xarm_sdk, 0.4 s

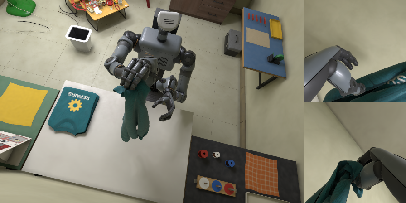R 658 -40 840, 97 -23 9, -9 2 100, 2, tips 15 40 122, 25 58 125, 6 58 129, -13 48 121. L 592 90 524, 76 -61 21, -62 -78 -1, 51, tips 17 -13 124, 27 -80 125, 6 -81 124, -16 -82 121. Base. Camera 896 24 1324, -40 3 -92, -24 96 13
right.set_servo_cartesian([657.6, -39.6, 840.4, 84.7, -0.1, 76.8])
right.set_gripper_position(16)
right.move_thumb(14.9, 39.8, 122.4)
right.move_index(24.5, 58.3, 125.1)
right.move_middle(5.6, 57.8, 128.9)
right.move_ring(-12.6, 47.9, 121.4)
left.set_servo_cartesian([592.5, 90.5, 524.3, -2.2, -78.0, 143.6])
left.set_gripper_position(456)
left.move_thumb(17.1, -12.7, 123.8)
left.move_index(26.6, -80.5, 124.8)
left.move_middle(5.6, -80.9, 124.4)
left.move_ring(-15.7, -81.6, 121.1)
base.move(0.0, 0.0, 0.0)

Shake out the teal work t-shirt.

right.set_servo_cartesian([657.2, -39.8, 840.8, 84.6, -0.1, 76.8])
right.set_gripper_position(0)
right.move_thumb(22.5, 76.9, 100.1)
right.move_index(22.5, 34.0, 113.3)
right.move_middle(5.6, 35.7, 116.7)
right.move_ring(-12.2, 48.6, 121.3)
left.set_servo_cartesian([618.4, 67.9, 528.9, -2.2, -78.0, 143.5])
left.set_gripper_position(459)
left.move_thumb(17.2, -12.4, 123.8)
left.move_index(26.7, -80.7, 124.8)
left.move_middle(5.6, -80.6, 124.5)
left.move_ring(-16.1, -81.7, 121.1)
base.move(0.1, 0.0, 0.0)
